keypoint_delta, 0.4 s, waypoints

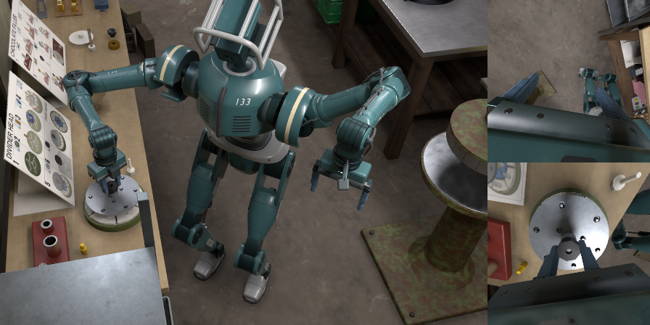R -360 1317 1112, 0 100 0, 69 0 72, 38. L 274 1011 845, 0 100 0, -89 0 45, 110. Base. Camera 1426, 3 73 68, 100 -4 0

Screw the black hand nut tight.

R500500500490500490510500510 L500500500 B500500500
